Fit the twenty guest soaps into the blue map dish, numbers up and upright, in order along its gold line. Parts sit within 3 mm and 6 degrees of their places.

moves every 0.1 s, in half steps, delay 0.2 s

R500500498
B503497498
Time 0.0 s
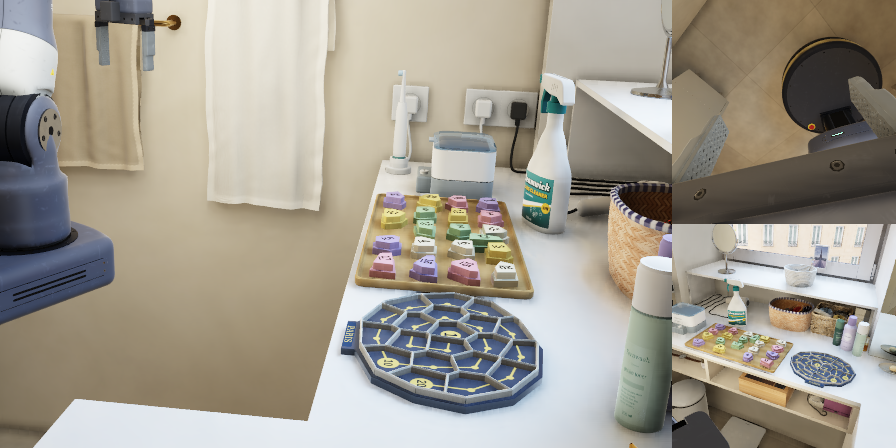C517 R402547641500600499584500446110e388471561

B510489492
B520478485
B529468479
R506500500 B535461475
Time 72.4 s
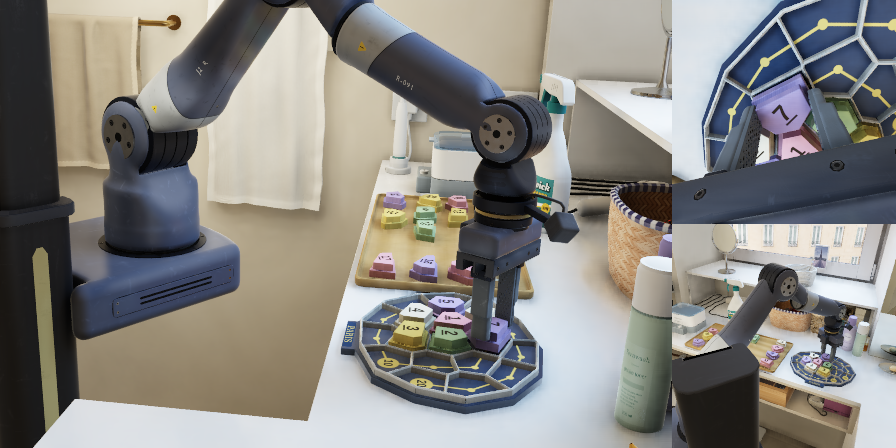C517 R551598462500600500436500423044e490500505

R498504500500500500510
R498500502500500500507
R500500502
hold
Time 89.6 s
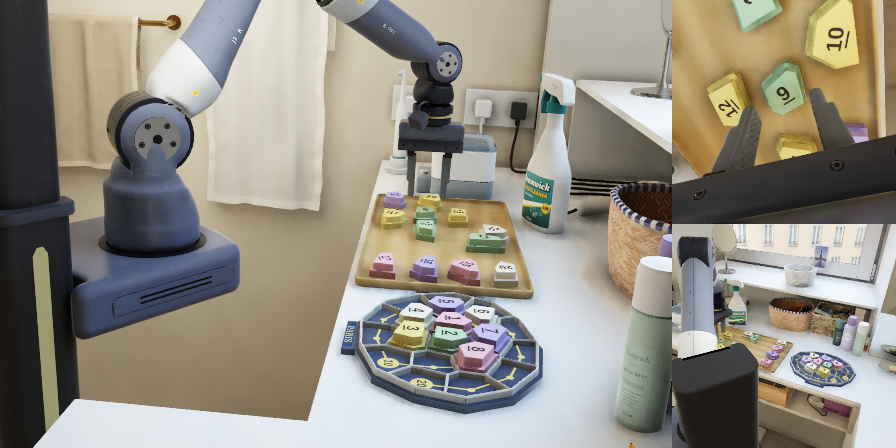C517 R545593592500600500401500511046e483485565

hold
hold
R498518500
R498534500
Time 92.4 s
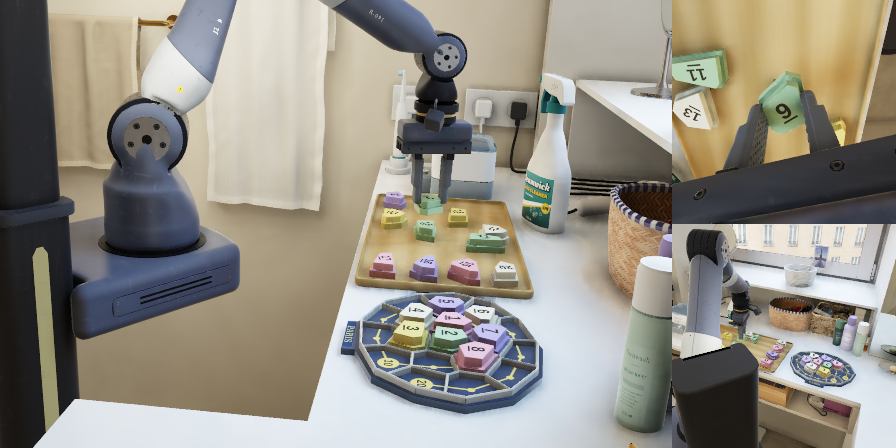C517 R542587555500600501402500480032e475478549

R490496386498472498500
R491498390498472498500
R491498390498472500500
R490500388498474502500
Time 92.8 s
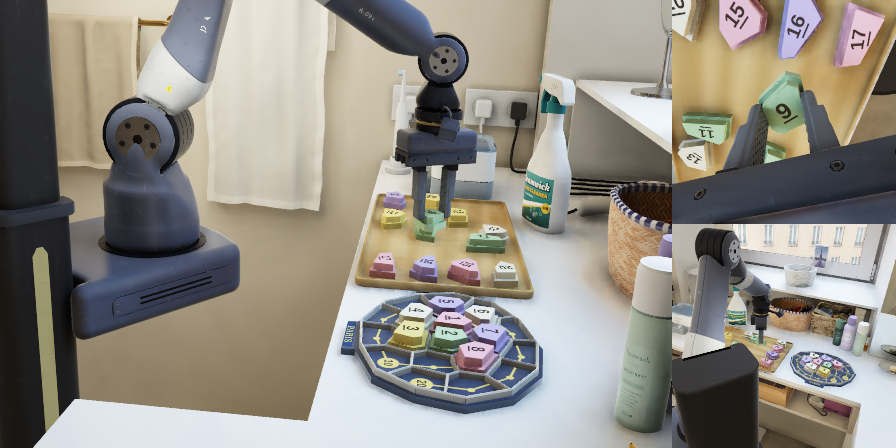C517 R540586529500600500409501458032e473477540

R490500386498474500500
R491502390500474500500
R491502392500472500500
R491504390498472500500
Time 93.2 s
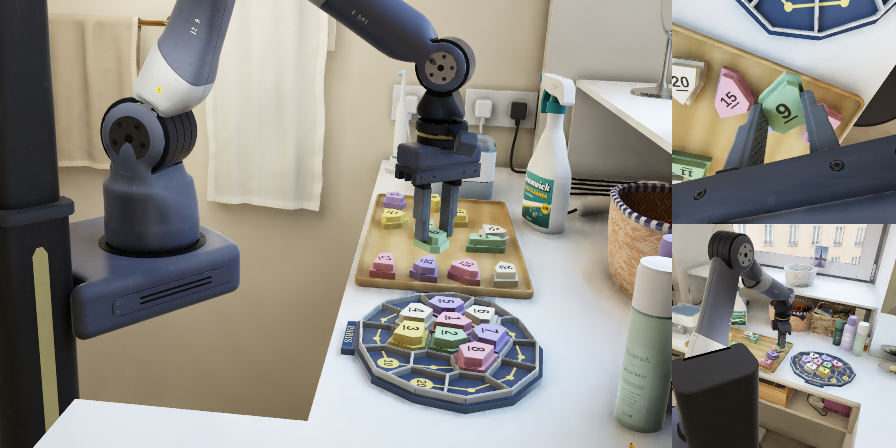C517 R538586504500600501419500441032e474479530

R491504390498474500500
R491506390498474500500
R490506388498472500500
R491508390498472500500
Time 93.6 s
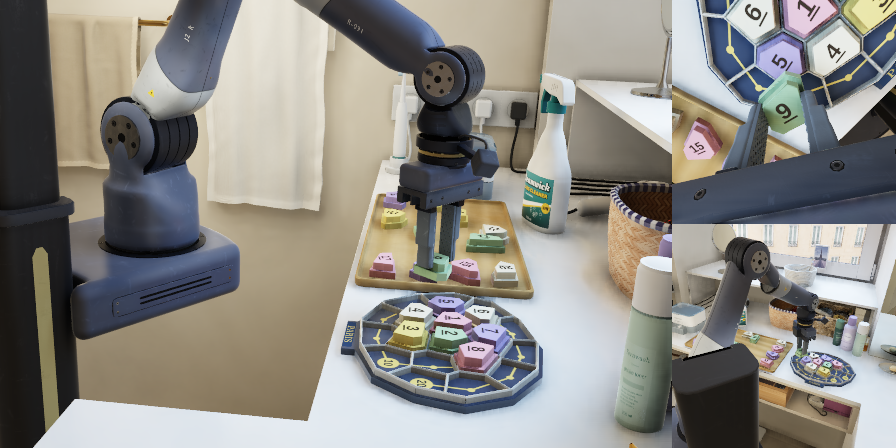C517 R536587483500600501431500428032e476483519

R489510393498474500500
R489512397498474500500
R491512408500474500500
R494512432500478500500
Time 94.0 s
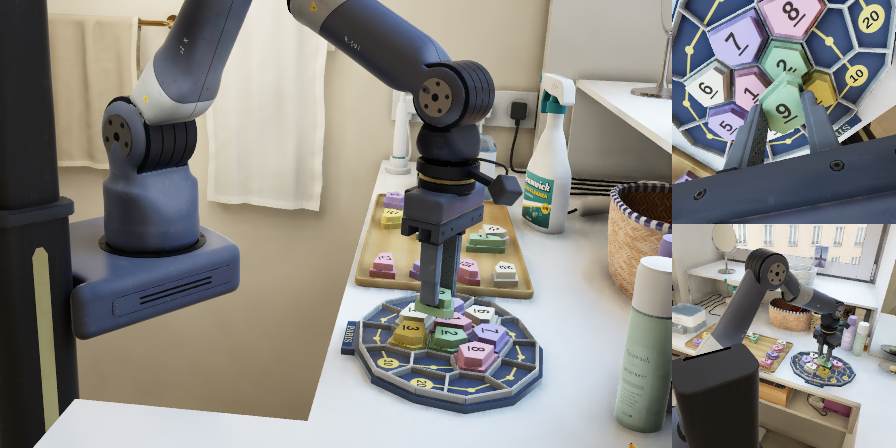C517 R534590457500600500449500414032e479490507

R497510456498482500500
R498504480
hold
hold
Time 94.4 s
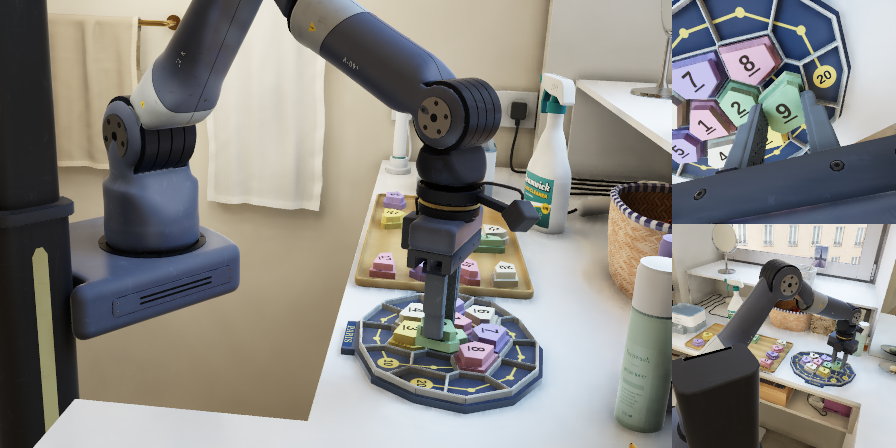C517 R533592448500600500458500409032e480494500

hold
hold
R500498504
R501498506
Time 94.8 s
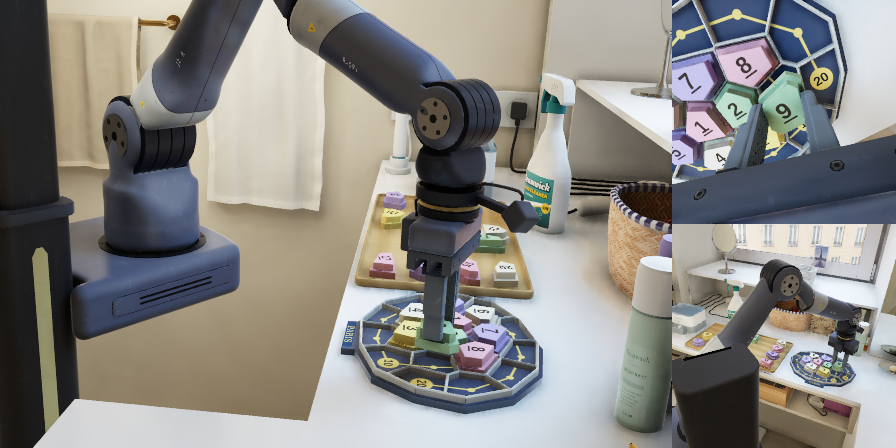C517 R534592448500600500458500409032e480494500

hold
hold
hold
R499512504
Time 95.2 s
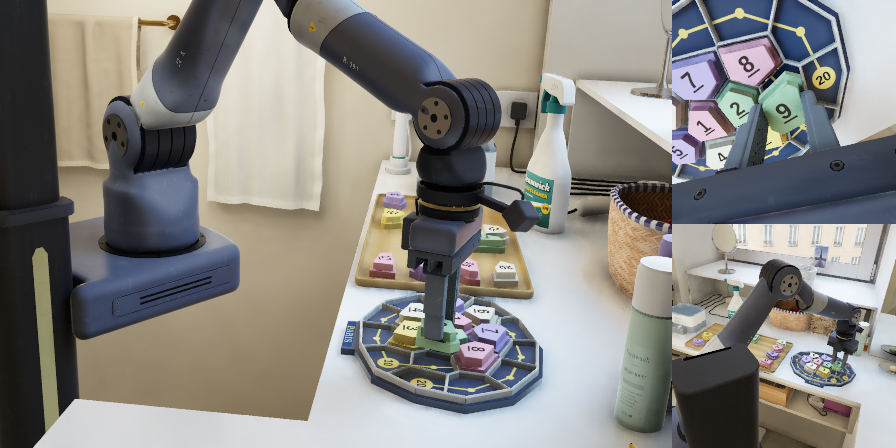C517 R534592449500600500458500409032e480494501

R499526504500498498500
R499528504
R498524502500500500500
R498516502
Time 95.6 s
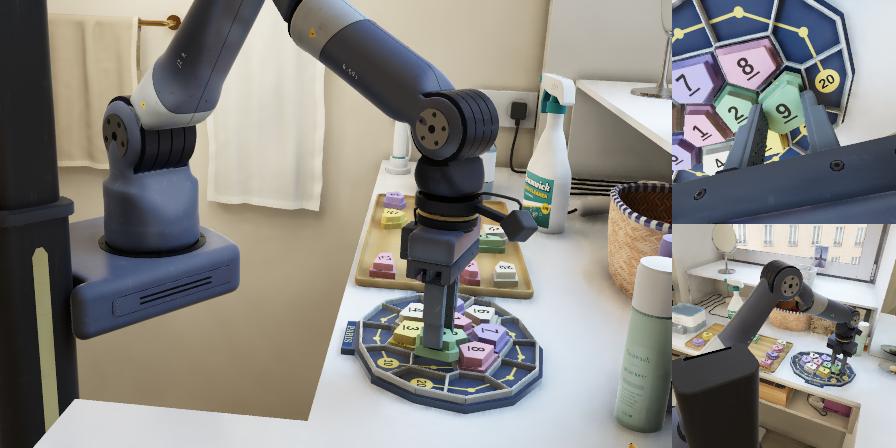C517 R534596449500600500459500409032e481495500

R498510500
R500506502
R500504502500500500510
R500502502500500500503
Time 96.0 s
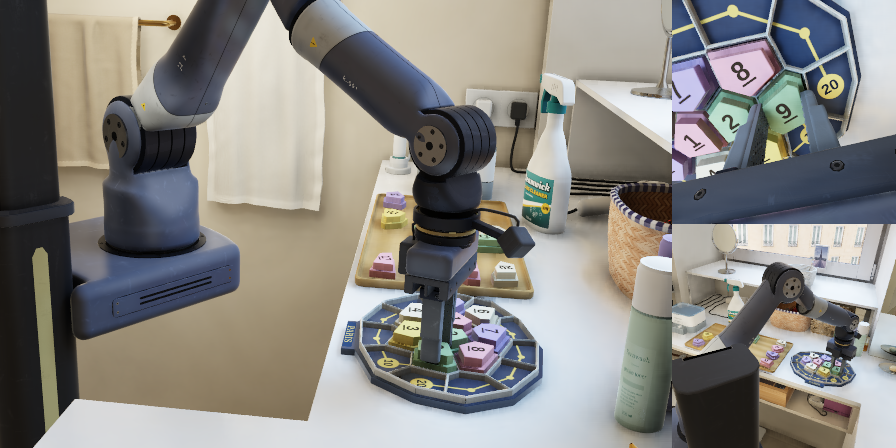C517 R534599449500600500459500409032e482496499

hold
hold
hold
hold
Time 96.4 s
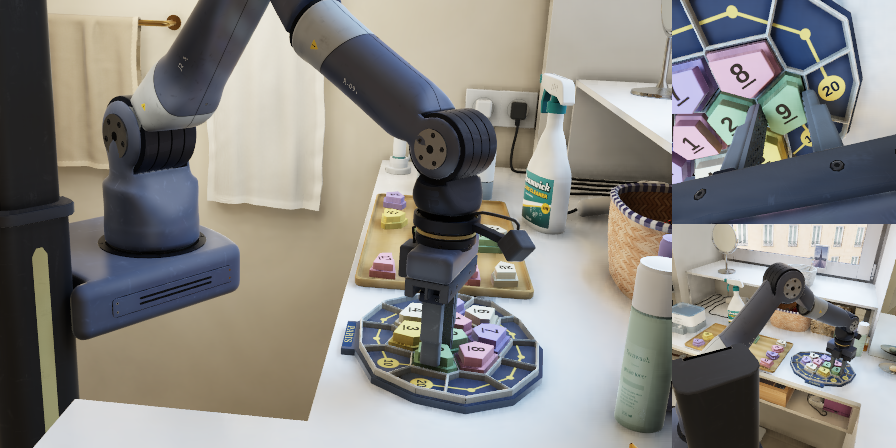C517 R534600449500600500459500409035e482497499

hold
hold
R498478500
R499458506500500500528
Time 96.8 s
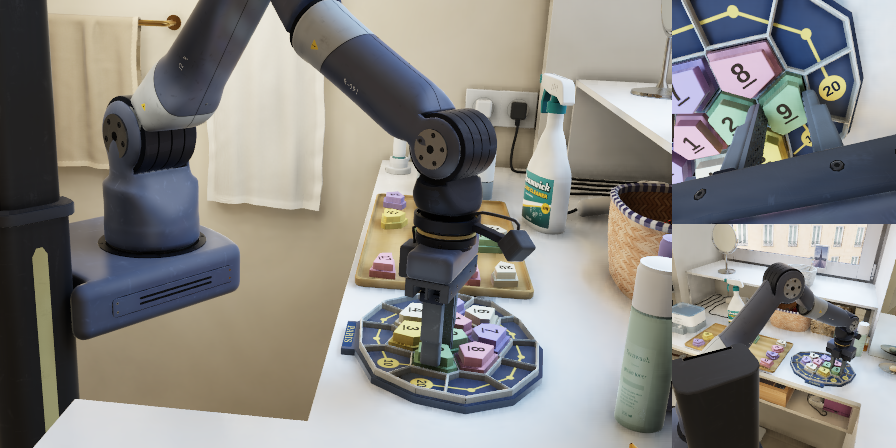C517 R534600449500600500459500409035e482497499

R498456531500496500500
R497466561500490500500
R498476585500486500500
R498480601500484500500
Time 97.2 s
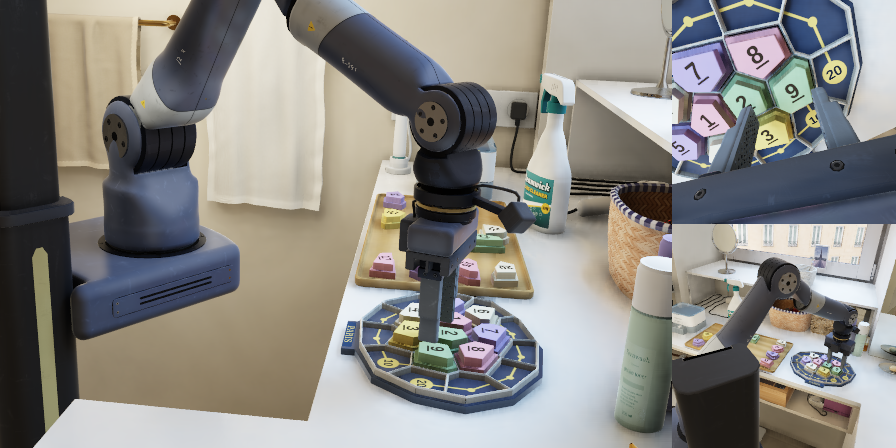C517 R533591458500600500463500407063e479491504

R497486607500484500500
R497488605500486500500
R497490607500486500500
R497492607502484500500
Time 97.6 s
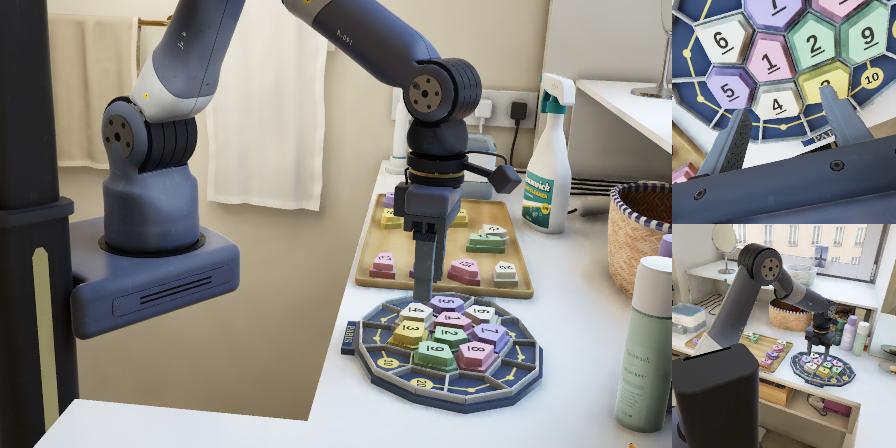C517 R533589478500600499473499404063e475483517

R497494607502484500500
R497496607502484500500
R497498605500484500500
R497498605500484500500
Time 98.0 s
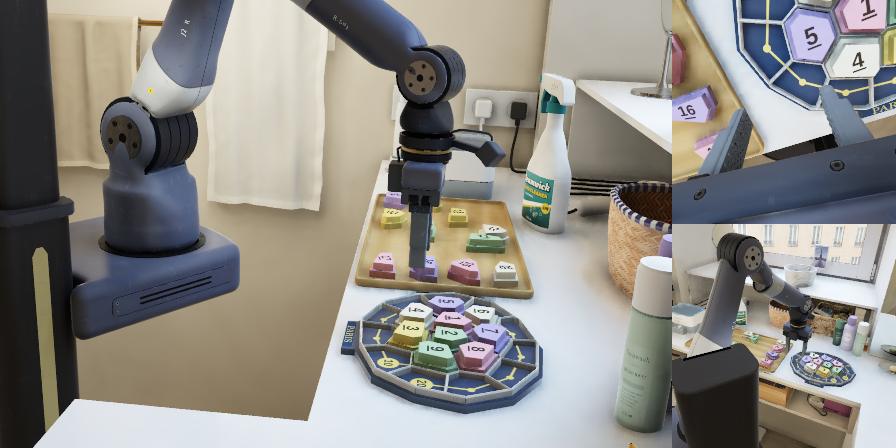C517 R532587504500600500486500401063e471478528

R497498605502484500500
R497498607502486500500
R497500607502486500500
R497502607502484500500
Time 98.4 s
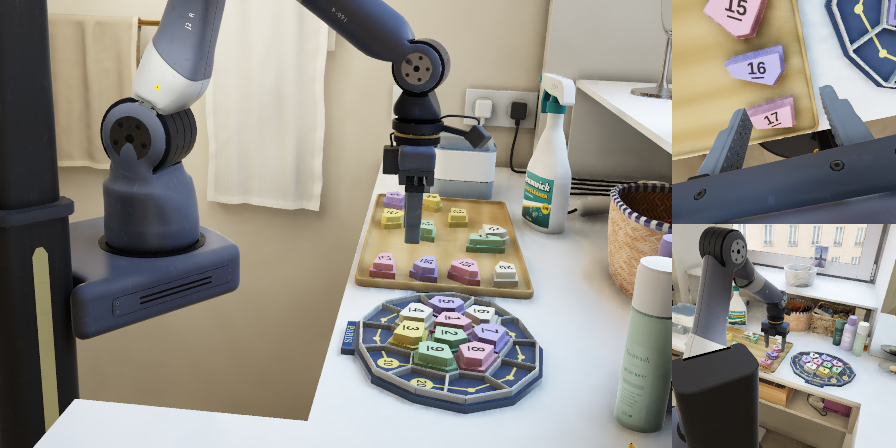C517 R532587524500600500496500400063e468475537

R497504605500484500500
R497504605500484500500
R499504605502484500500
R499506605502484502500
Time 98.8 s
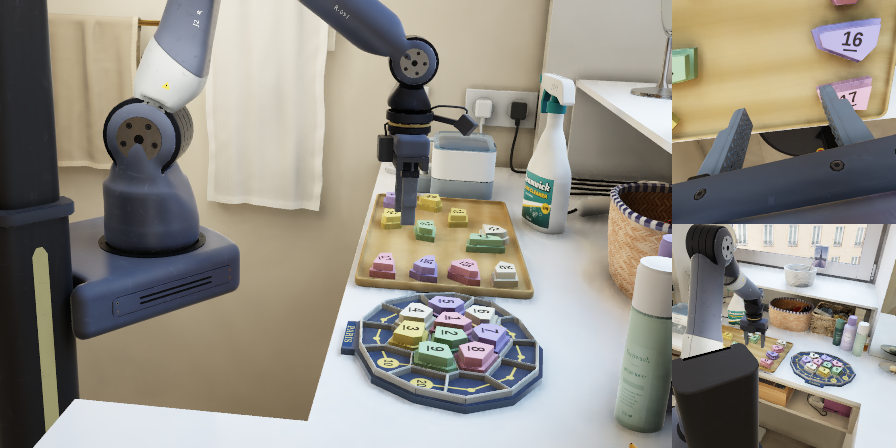C517 R531588547500600499508499400063e467475546

R497508607502484500500
R497508605502484500500
R498510599502484500500
R499514591502486500500
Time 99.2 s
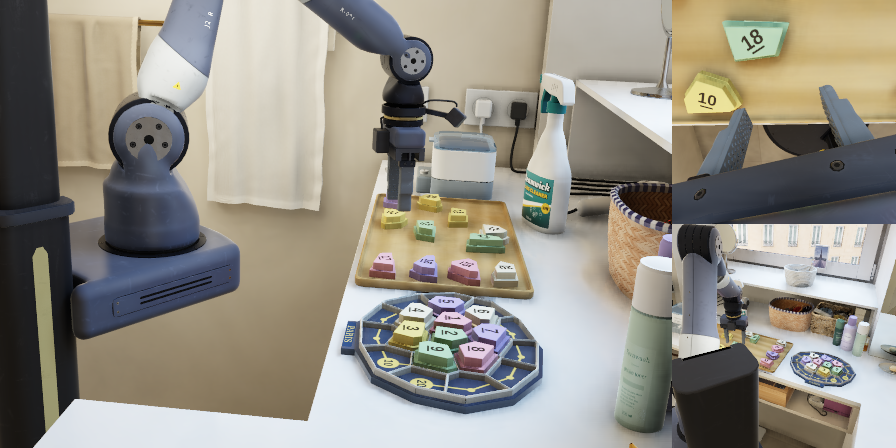C517 R530590572500600500521500402063e469476554

R498512567502488500500
R499508542500490500500
R500504518
R499502506
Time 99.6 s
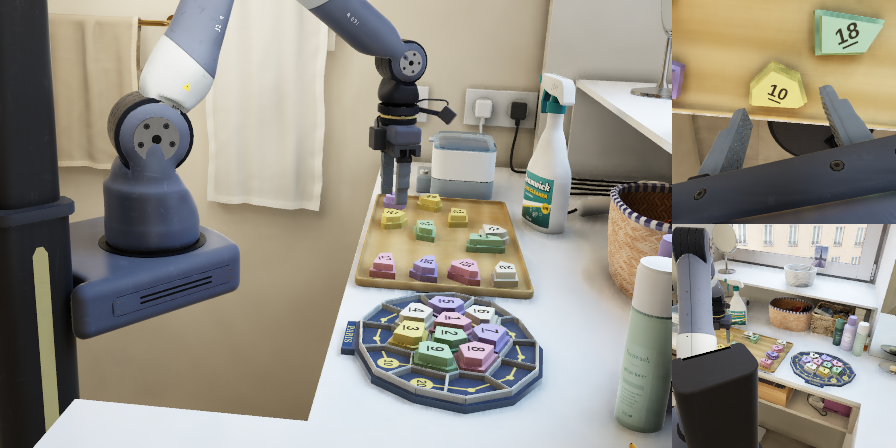C517 R530592585500600499529499404063e472478560

R498500498502500500500
hold
hold
hold
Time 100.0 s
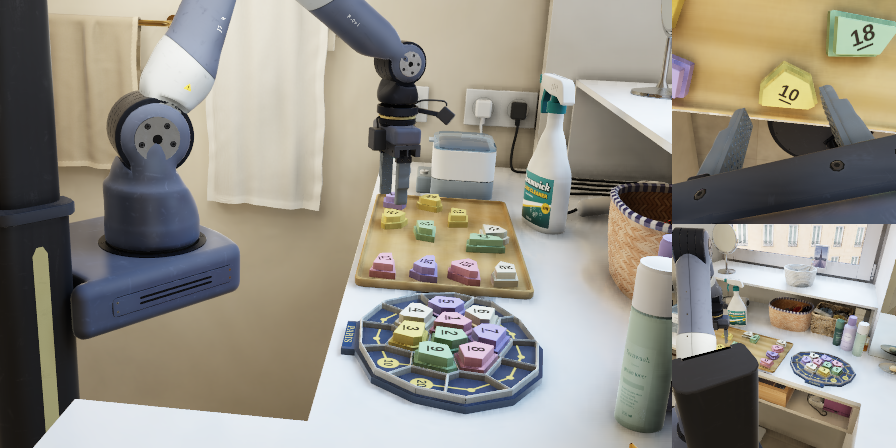C517 R530592585500600500530500405063e472478561

hold
R500500498
R501500496
hold
